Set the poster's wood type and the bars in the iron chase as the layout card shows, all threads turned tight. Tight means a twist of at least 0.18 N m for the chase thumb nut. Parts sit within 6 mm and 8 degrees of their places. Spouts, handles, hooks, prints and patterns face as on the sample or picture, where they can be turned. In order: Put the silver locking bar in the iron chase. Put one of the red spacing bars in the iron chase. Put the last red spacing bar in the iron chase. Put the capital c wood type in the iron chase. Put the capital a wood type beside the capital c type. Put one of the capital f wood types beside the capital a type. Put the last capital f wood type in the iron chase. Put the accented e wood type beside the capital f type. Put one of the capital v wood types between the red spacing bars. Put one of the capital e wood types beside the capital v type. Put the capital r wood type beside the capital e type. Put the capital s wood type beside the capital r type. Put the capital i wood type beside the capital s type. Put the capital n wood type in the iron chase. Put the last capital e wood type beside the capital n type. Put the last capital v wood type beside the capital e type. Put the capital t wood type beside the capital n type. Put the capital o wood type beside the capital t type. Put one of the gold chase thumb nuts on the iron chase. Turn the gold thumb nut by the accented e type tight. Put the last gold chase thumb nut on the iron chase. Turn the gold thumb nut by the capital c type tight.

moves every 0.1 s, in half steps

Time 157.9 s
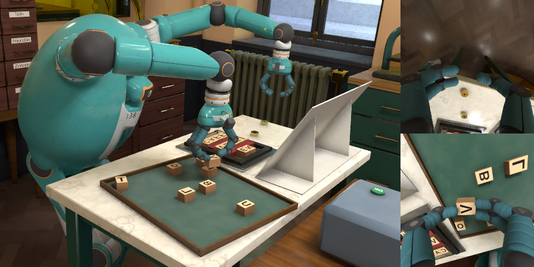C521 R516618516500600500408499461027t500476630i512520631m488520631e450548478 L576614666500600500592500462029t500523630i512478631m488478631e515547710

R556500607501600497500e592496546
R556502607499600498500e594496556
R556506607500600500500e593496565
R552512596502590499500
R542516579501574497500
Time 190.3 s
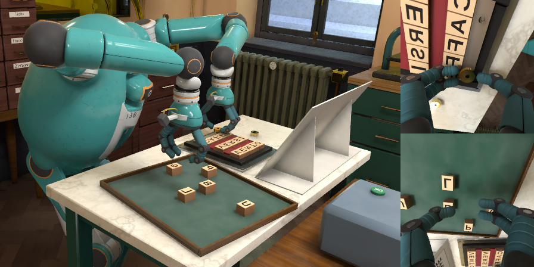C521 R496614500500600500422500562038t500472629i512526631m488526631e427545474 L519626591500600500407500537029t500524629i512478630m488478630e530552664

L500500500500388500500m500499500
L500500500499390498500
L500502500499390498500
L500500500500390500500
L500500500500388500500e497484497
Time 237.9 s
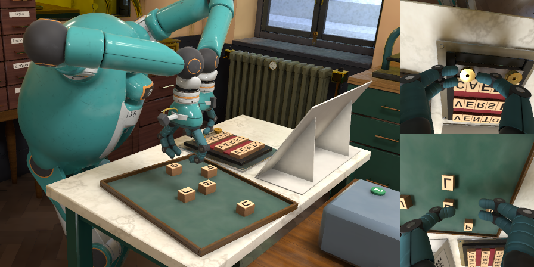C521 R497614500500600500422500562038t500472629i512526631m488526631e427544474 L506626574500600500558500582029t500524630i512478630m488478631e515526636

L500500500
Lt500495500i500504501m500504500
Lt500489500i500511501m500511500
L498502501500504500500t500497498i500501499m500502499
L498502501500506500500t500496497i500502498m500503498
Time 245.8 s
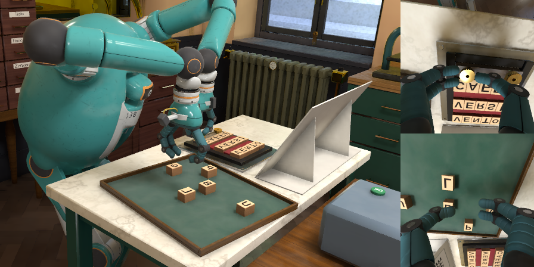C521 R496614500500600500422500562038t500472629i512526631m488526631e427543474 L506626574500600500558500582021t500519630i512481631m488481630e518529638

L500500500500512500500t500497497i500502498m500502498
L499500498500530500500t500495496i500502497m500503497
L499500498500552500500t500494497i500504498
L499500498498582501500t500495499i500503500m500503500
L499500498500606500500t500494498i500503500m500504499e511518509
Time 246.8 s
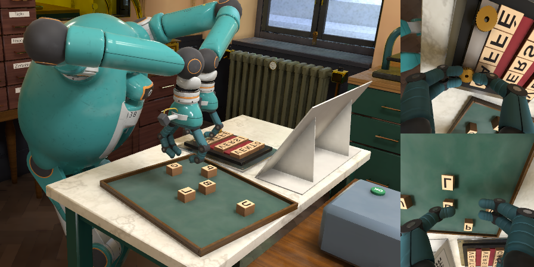C521 R497614500500600500422500562038t500472629i512526631m488526631e427543474 L506626574500600500586500449016t500517628i512485629m488483630e523538642

L495502498501618502500
L495502498501618502500t500491497i500506498m500508497
L496502499500620500500e504516501
L496504499500620500500
L494504500501620502500
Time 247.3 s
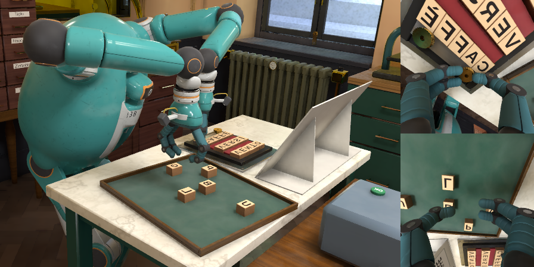C521 R497614500500600500422500562038t500472629i512526631m488526631e427544474 L506626574501600499494500400016t500516629i512485630m488483631e525543643

L494504502503618501500
L494504502501618502500
L496504501501620502500e505516502
L497504503501618502500
L497504503500618500500
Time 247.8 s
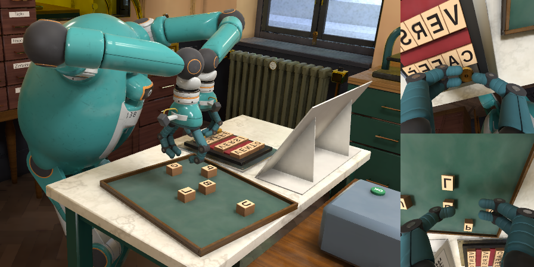C521 R496614500500600500422500562038t500472629i512526631m488526631e427544474 L506626574500600500409500459016t500516629i512484630m488483631e527548644

L497504503502620499500e503512501
L499504503503620501500
L499504503503620501500
L501504502501620502500e503510503
L500504500501620502500
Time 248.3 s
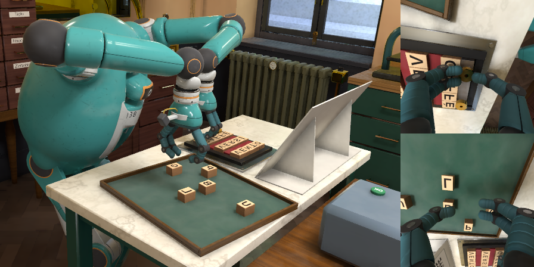C521 R496614500500600500422500562038t500472629i512526631m488526631e427544474 L506626574500600500423500564016t500516629i512484630m488483631e527551645

L500504500501618502500
L500504500501614502500
L500504500500596500500e500506500
L499504498500568500500
L499504498500538500500
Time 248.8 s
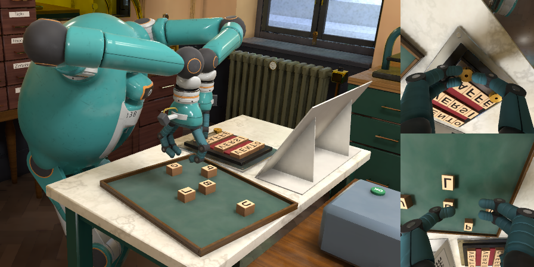C521 R497614500500600500422500562038t500472629i512526631m488526631e427544474 L506626574500600500503500600016t500516629i512485630m488483631e528553645

hold
hold
hold
L500500500
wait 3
L499502498500498500500t500495497i500504497m500505497
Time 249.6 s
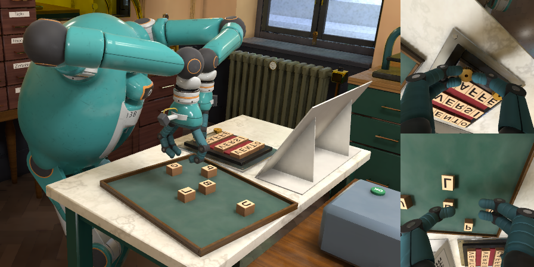C521 R496614500500600500422500562038t500472629i512526631m488526631e427544474 L506626574500600499509501600016t500516629i512485630m488483631e528553645

L499504498500490500500t500499500i500501500m500501500
L499504498500470500500t500501500i500499500m500499500
L499502498500448500500t500503500i500497500m500497500
L497502499500418500500t500504500i500495500m500495500
L497502499500394500500t500506501i500494500m500494500
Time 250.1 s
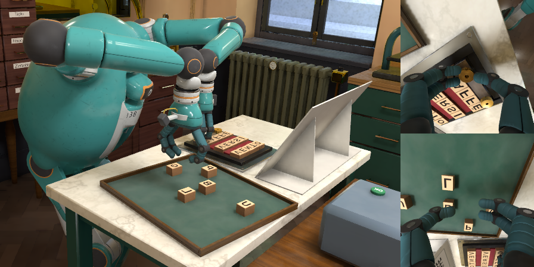C521 R497614500500600500422500562038t500472629i512526631m488526631e427544474 L505626574500600500461500592022t500520629i512481630m488480631e528553645

L499500498499384498500t500506500m500496500e496486495
L500500500499382498500t500503500
L500500500500382500500
L500502500500382500500e497486497
L500500500499382498500
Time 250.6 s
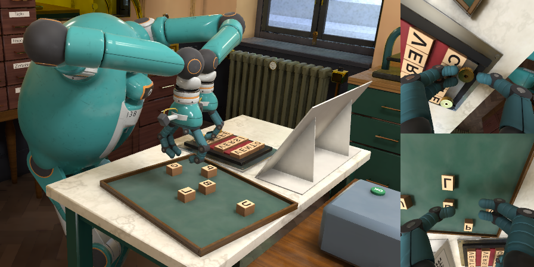C521 R497614500500600500422500562038t500472629i512526631m488526631e427544474 L506626574500600500400500507030t500524629i512478630m488477631e527550644

L500500500499382498500
L500498500499380498500
L501498497499382498500
L499500498498382501500e495480498
L500502500498382501500
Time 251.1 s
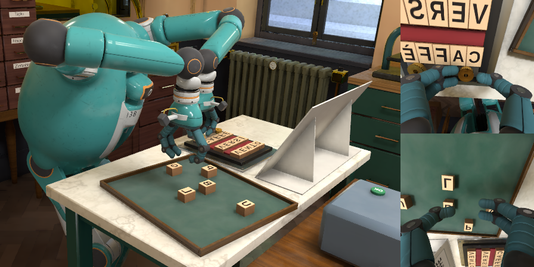C521 R497614500500600500422500562038t500472629i512526631m488526631e427544474 L506626574500600500449500414030t500524629i512478630m488477631e526546643

L503500501499382498500
L500500500499382498500
L500500500500380500500
L500500500500382500500
L502500499499382498500e492478494
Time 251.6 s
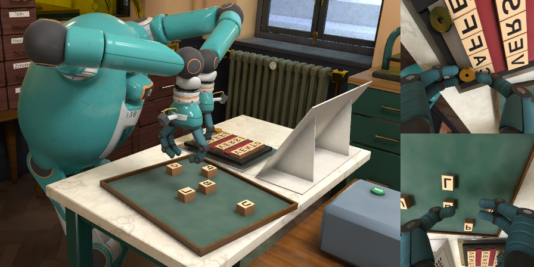C521 R497614500500600500422500562038t500472629i512526631m488526631e427544474 L506626574500600500554500416030t500524629i512478630m488477631e525543643

L500500500499382498500
L501500502500382500500
L501500502500382500500e490474495
L500498500499382498500
L498500501499382498500
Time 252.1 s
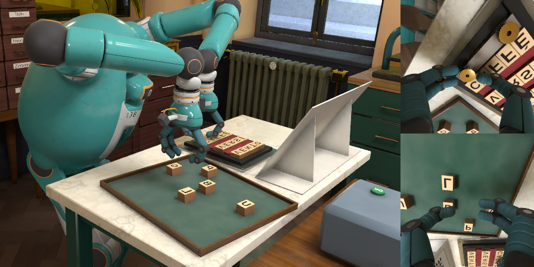C521 R497614500500600500422500562038t500472629i512526631m488526631e427544474 L506626574501600500600499509030t500524629i512478630m488477631e522536640

L500500500500382500500
L501500502498386501500
L500498500497406499500
L500500500500432500500
L500500500500464500500
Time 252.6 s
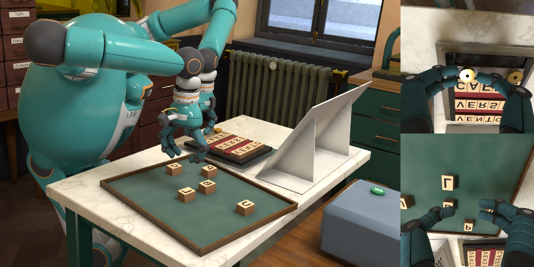C521 R496614500500600500422500562038t500472629i512526631m488526631e427544474 L506626574500600500559500581030t500524629i512478630m488477631e519531639

L500500500500488500500
hold
hold
L500502500500502500500t500493500i500508500m500509499
L500502500500504500500i500510500m500512499
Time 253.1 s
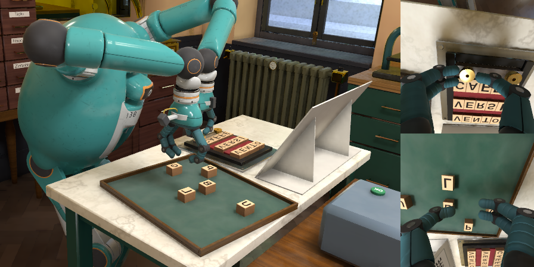C521 R496614500500600500422500562038t500472629i512526631m488526631e427544474 L506626574500600500558500582027t500522630i512479630m488478631e519531639

L500502500500508500500i500505500m500505500
L500500500500512500500t500502500i500505500m500505500
L500500500501530502500t500500499i500501499m500501499
L500500500501552502500t500496497i500503498m500504498
L500502500500582500500t500492496i500505497m500505497e508514504
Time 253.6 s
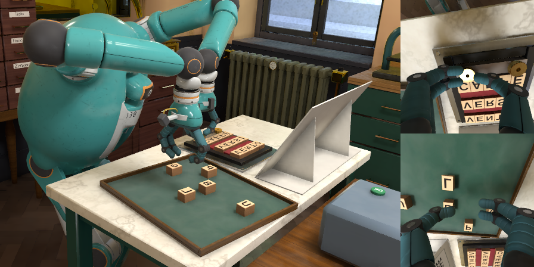C521 R497614500500600500422500562038t500472629i512526631m488526631e427544474 L506626574500600500580500560016t500519629i512486630m488486630e520533639

L500500500500606500500t500493496m500506497
L500500500500614500500t500491497i500508497m500508497
L500500500500616500500
L500500500500618500500m500508496
L499502498503620501500t500492496
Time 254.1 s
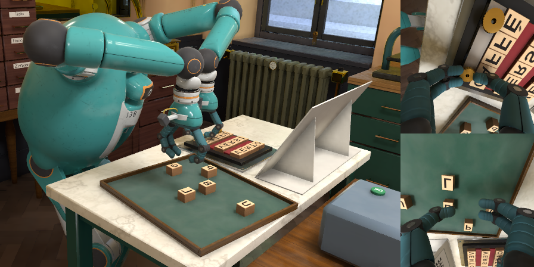C521 R496614500500600500422500562038t500472629i512526631m488526631e427544474 L506626574500600500595500468016t500518629i512486631m488486631e523539642

L499502498503618501500e506520500
L499502498501616502500
L497502499498618501500
L497502499498618501500e506516506
L497502499501620502500
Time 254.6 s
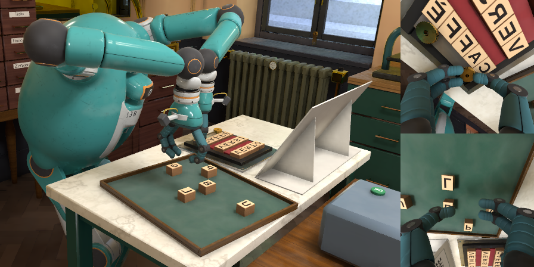C521 R497614500500600500422500562038t500472629i512526631m488526631e427544474 L506626574500600500515499401016t500518629i512486631m488486631e525544643

L497502497503618501500
L497502497501620502500e504516501
L496502499501618502500
L496502499501620502500
L496502499501618502500e503512501
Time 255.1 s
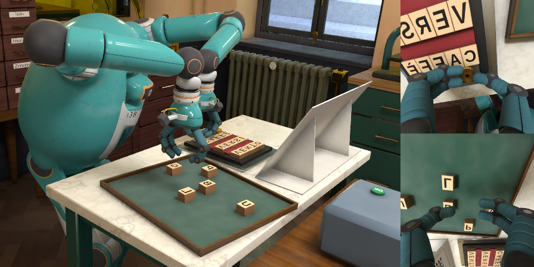C521 R497614500500600500422500562038t500472629i512526631m488526631e427544474 L506626574500600500412500452016t500518629i512485631m488485631e526548644

L496502499501620502500
L496502499501618502500
L496502499501620502500
L496502501501618502500e503510501
L496502501501618502500
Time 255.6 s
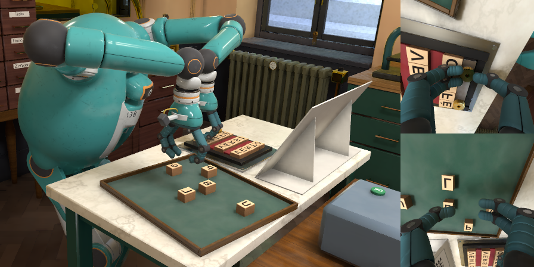C521 R497614500500600500422500562038t500472629i512526631m488526631e427544474 L506626574501600500417501556016t500518629i512485631m488485631e527551645

L496502501501618502500
L496502501501620502500e501506502
L496502501503614501500t500493497i500509496m500509495
L496502501503594501500
L496502501501570502500
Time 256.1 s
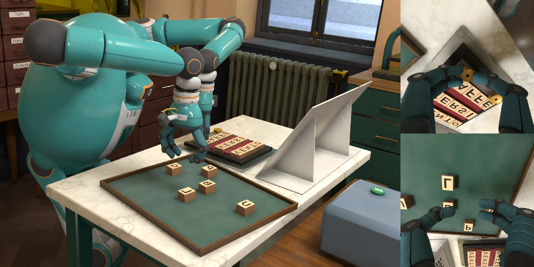C521 R496614500500600500422500562038t500472629i512526631m488526631e427544474 L506626574500600500500500600016t500518629i512486631m488486631e528554645

L496502501500538500500
hold
hold
L499500503501496502500t500494498i500507497m500507496
L499500503501490502500t500498499i500502499m500502499
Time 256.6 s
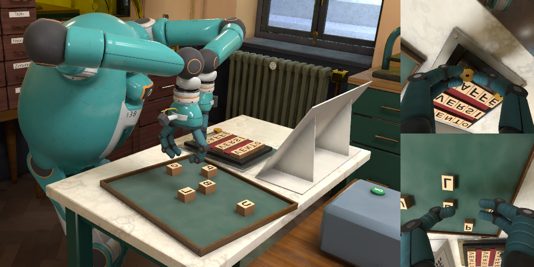C521 R497614500500600500422500562038t500472629i512526631m488526631e427544474 L506626574500600500509500600016t500518629i512486631m488486631e528554645

L496500501502470499500t500501500i500499500m500499500
L496500501501448497500t500503500i500498500m500498500
L498502501499418498500t500504500i500496500m500497500
L500502500497394499500t500505500i500495500m500496500e498488501
L500500500500384500500i500493500m500493499
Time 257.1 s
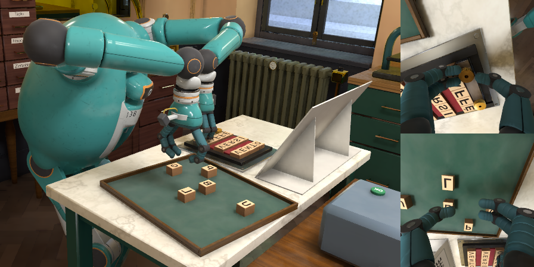C521 R497614500500600500422500562038t500472629i512526631m488526631e427544474 L506626574500600500443500582024t500523629i512481631m488481632e528553645

L500498500500380500500m500493499
L500500500499382498500m500497499
L500500500499382498500e497484497
L499500498499380498500i500500499m500501500
L499498498499382498500
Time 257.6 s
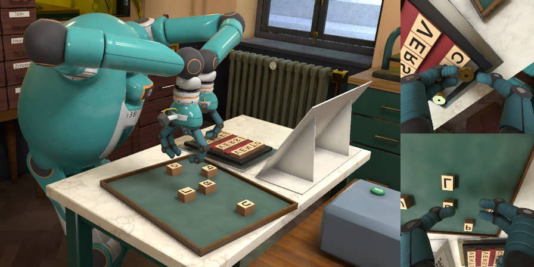C521 R496614500500600500422500562038t500472629i512526631m488526631e427544474 L505626574500600500400500497030t500524629i512477631m488477631e527550644

L500498500499382498500
L502500499497382499500e496482501
L502500499497382499500
L500500500500382500500
L500502500500380500500
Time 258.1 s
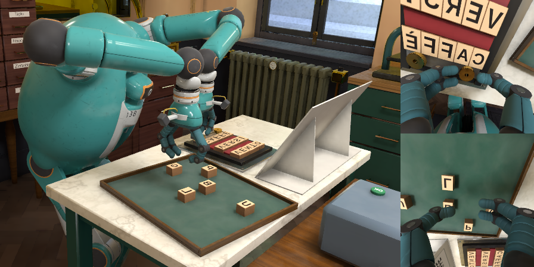C521 R496614500500600500422500562038t500472629i512526631m488526631e427544474 L506626574500600500468500405030t500524629i512478630m488477631e526546643

L500500500499382498500e494482494
L500500500499382498500
L500500500500382500500
L500500500500380500500e492478494
L502500499499382498500
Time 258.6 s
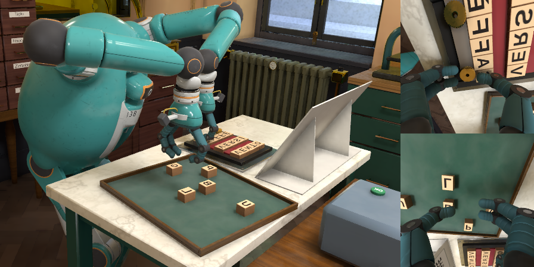C521 R497614500500600500422500562038t500472629i512526631m488526631e427544474 L506626574500600500570500429030t500524629i512478630m488477631e524541642

L502498499499382498500
L501500502500382500500
L501498502500380500500
L500500500499382498500e489474491
L500500500499382498500
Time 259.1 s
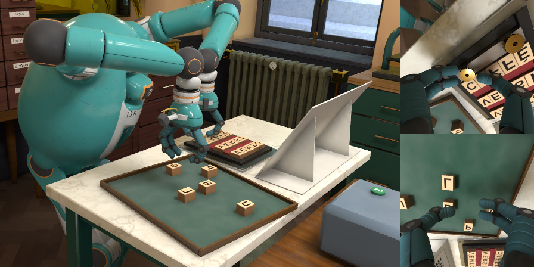C521 R497614500500600500422500562038t500472629i512526631m488526631e427544474 L506626574500600500595500530030t500524629i512478630m488477631e522535640

L498500501500386500500
L500500500500406500500
L500500500500432500500e489482491
L500500500500462500500
hold
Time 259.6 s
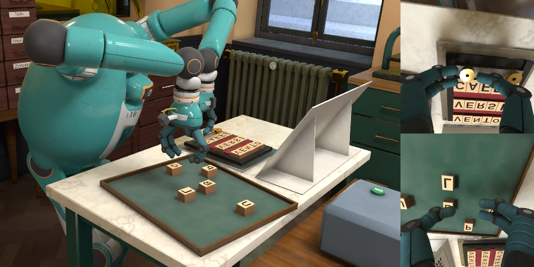C521 R496614500500600500422500562038t500472629i512526631m488526631e427544474 L506626574500600500558500582030t500524629i512478630m488477631e519530638

hold
L500502500500502500500t500496500i500504500m500504500
L500504500499504498500t500489500i500511500m500511500
L500502500499508498500t500497499i500502499m500502499
L500500500500512500500t500502500i500502500m500502500
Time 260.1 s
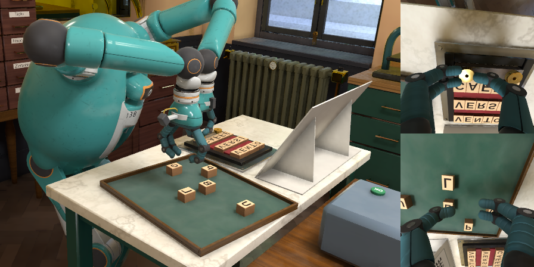C521 R497614500500600500422500562038t500472629i512526631m488526631e427544474 L506626574501600500561500579019t500519629i512483630m488483630e519531638

L499500498501530502500t500502500i500501500m500501500
L500502500501552502500t500498499i500504499m500504499
L500502500500582500500i500504499m500504499
L500500500500606500500t500496500i500503500m500503500
L500500500501616502500t500497500i500501500m500501500
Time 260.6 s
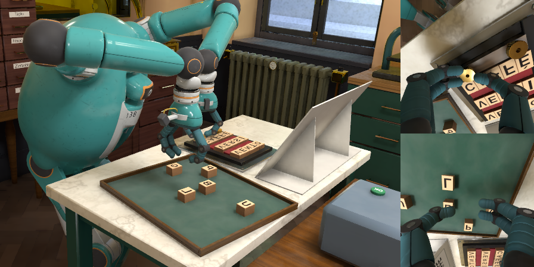C521 R496614500500600500422500562038t500472629i512526631m488526631e427544474 L506626574500600500598500521017t500519629i512486630m488485631e521535640

L500500500501616502500t500493497i500504498m500505498e511522509
L500502500500616500500t500489494i500508495m500509495
L500502500500618500500
L499500498501618502500t500488494i500510495m500510495e508520504
L499500498501618502500
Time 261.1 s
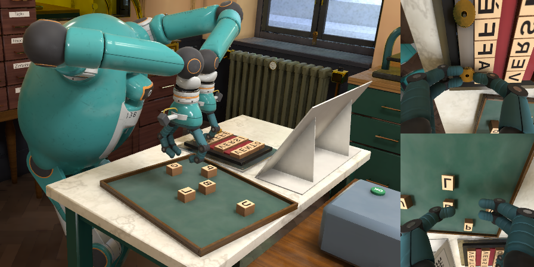C521 R497614500500600500422500562038t500472629i512526631m488526631e427544474 L506626574500600500564500424016t500518629i512485630m488485631e524541642

L497502499500618500500
L497502499500618500500e505516502
L497502499501618502500
L497502499501618502500
L497502499500618500500
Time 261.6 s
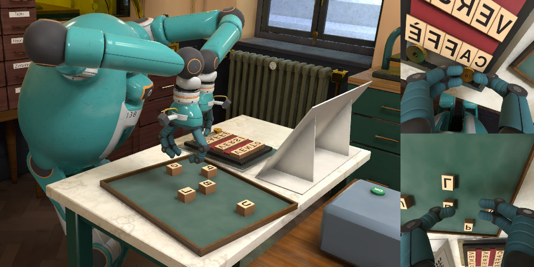C521 R497614500500600500422500562038t500472629i512526631m488526631e427544474 L506626574500600500461500408016t500518629i512485631m488485631e526546643

L497502499500620500500e503510501
L497502499501618502500
L498502501501618502500
L498502501501618502500
L498502501501618502500e503510501
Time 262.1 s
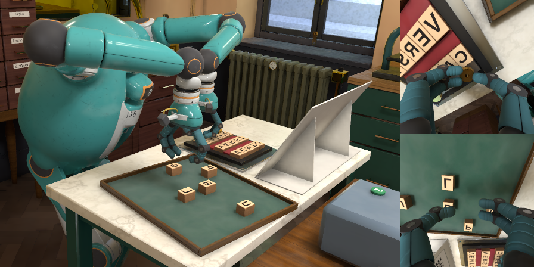C521 R497614500500600500422500562038t500472629i512526631m488526631e427544474 L506626574500600500400500493016t500518629i512485631m488485631e527550644

L498502501500618500500
L498502501500618500500
L498502501503618501500
L498502501503618501500e502510499
L498502501501618502500
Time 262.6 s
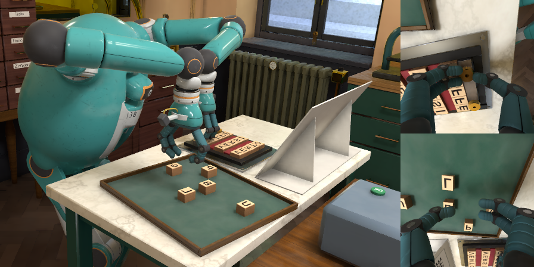C521 R497614500500600500422500562038t500472629i512526631m488526631e427544474 L506626574500600500439500579016t500518629i512485631m488485631e528553645

L498502501501614502500
L498502501501594502500e500504500
L498502501500568500500
L498502501502538499500
hold
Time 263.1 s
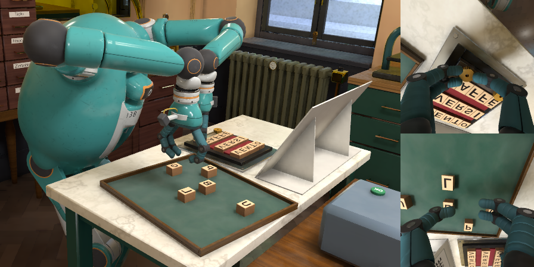C521 R496614500500600500422500562038t500472629i512526631m488526631e427544474 L506626574500600500509500600016t500518630i512485631m488485631e528554645

L500500500500498500500
hold
hold
hold
hold
L498502501500508500500t500491495i500509495
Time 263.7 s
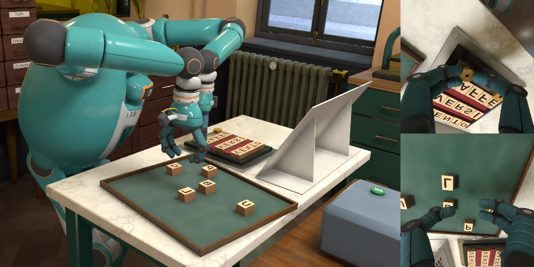C521 R496614500500600500422500562038t500472629i512526631m488526631e427544474 L506626574500600499508500600016t500518630i512485631m488485631e528554645

L498504501500518500500t500489494i500511494m500511494
L496504501501522502500t500487493i500512494m500512493
L496504501501522502500t500485491i500514492m500514492
L496504501500516500500t500484490i500515491m500515491
hold
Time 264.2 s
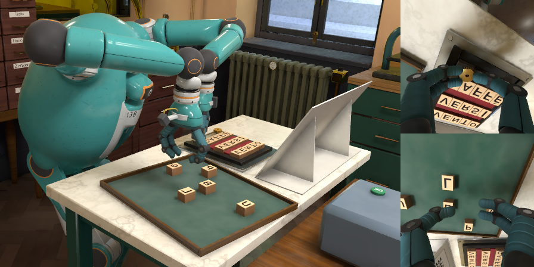C521 R497614500500600500422500562038t500472629i512526631m488526631e427544474 L506626574500600499524501597016t500518629i512485630m488485631e528554645

hold
L498500501503498501500t500487493i500512494m500512494
L496498501503492501500t500496498i500504498m500504498
L496498501500476500500t500501500i500499500m500499500
L496498501500456500500t500502500i500498500m500498500
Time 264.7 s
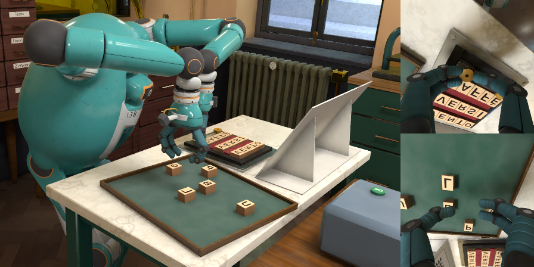C521 R497614500500600500422500562038t500472629i512526631m488526631e427544474 L506626574500600500511500599017t500518629i512485630m488484631e528554645

L498498501499430498500t500504500i500496500m500497500
L500500500499412498500t500505500i500495500m500496500
L500500500498422501500t500505500i500494500m500494499e498490501
L500500500498442501500t500503500m500496499
L500500500500468500500t500501500
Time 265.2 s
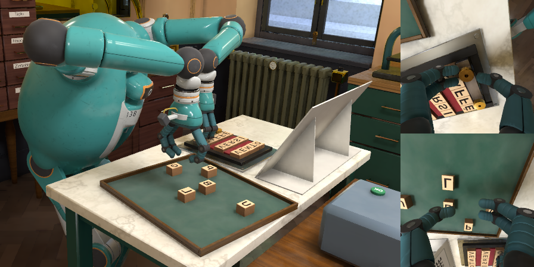C521 R497614500500600500422500562038t500472629i512526631m488526631e427544474 L505626574500600499452500588028t500524629i512479631m488478631e528552645

L500502500m500499500
hold
hold
L500502500500502500500t500495500i500504500m500504500
L500504500t500491500i500508500m500508500
L500504500500502500500t500495498i500504498m500504498
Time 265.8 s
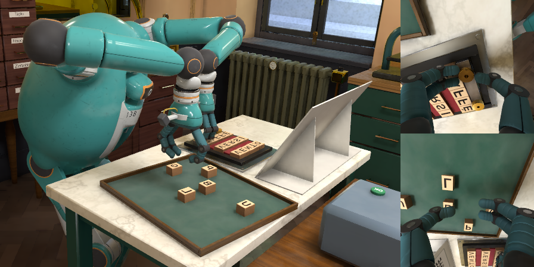C521 R496614500500600500422500562038t500472629i512526631m488526631e427544474 L506626574500600500449500586022t500520629i512481631m488481631e528553645

Lt500499500i500503500m500502500
L500502500500502500500t500504500i500505500
Lt500503501i500504501m500499501
L500500500i500504500
Lt500492496i500505497m500506497
